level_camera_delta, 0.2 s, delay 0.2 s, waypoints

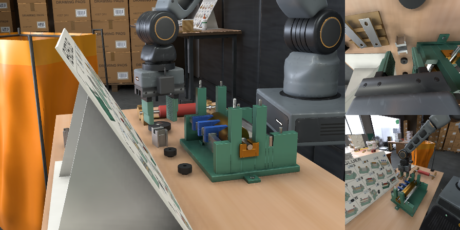R -32 227 868, 0 100 0, 92 0 39, 43. Base. Camera 297, -1 25 97, 100 3 0

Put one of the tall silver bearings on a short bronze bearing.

R500533501500500500500 B500500499
